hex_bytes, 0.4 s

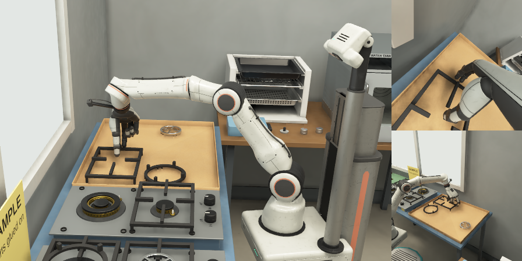R -283 819 1805, 0 99 -14, -1 14 99, 107, tips 21 2 177, 34 131 178, 9 130 178, -14 57 94, -31 55 84. Base. Camera 1676, 1 38 93, 100 -3 0

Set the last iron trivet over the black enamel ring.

80680584E8067FD80B35D800800800800800800800800800800800800800800800800800800
